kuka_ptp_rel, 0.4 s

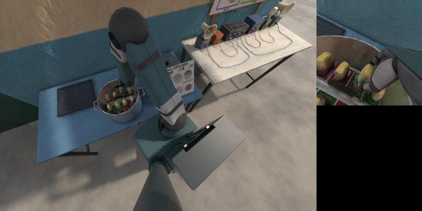R joints -9 30 133 -21 32, 519 105 194, 4 33 -94, 96 -28 -5, 25, tips 16 19 124, 15 73 125, 6 45 65. Torso joints 721. Base. Head -36 66. Camera -12 138 890, 33 -24 -91, -59 -81 0

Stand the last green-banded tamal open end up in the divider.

PTP_REL {A1 -0.06, A2 4.64, A3 -0.76, A4 -3.89, A5 0.04}
GRIP(10.5)
